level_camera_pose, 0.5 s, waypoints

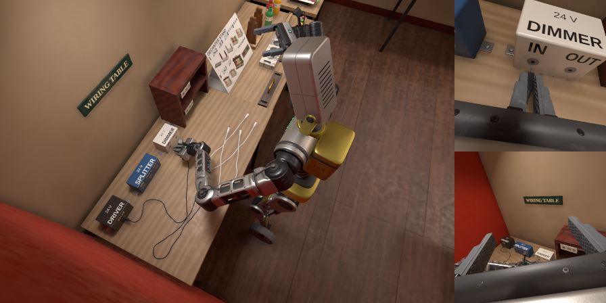R 133 641 802, -98 7 -21, -21 -2 98, 110. L -259 1195 652, -73 59 34, 42 0 91, 10. Base. Camera 1239, 1 88 47, 100 -1 0
R533660451402507479479498598110 L435799413427559534542500591010 B500500500

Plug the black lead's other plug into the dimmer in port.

L430798415427559534542500591000
